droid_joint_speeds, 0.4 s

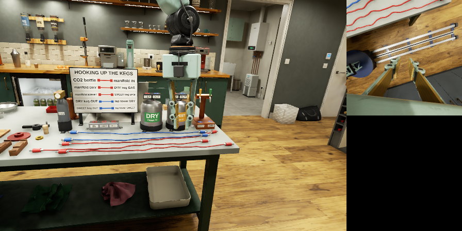R joints -8 41 108 -8 29 -50, 779 88 234, 5 -6 -100, 91 -41 7, 29. Torso joints 225. Camera 613 -580 497, 18 93 -33, 98 -18 5

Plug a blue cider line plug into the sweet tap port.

[-0.18, 0.09, -0.16, -0.09, 0.01, -0.47, 0.83, 0.000]
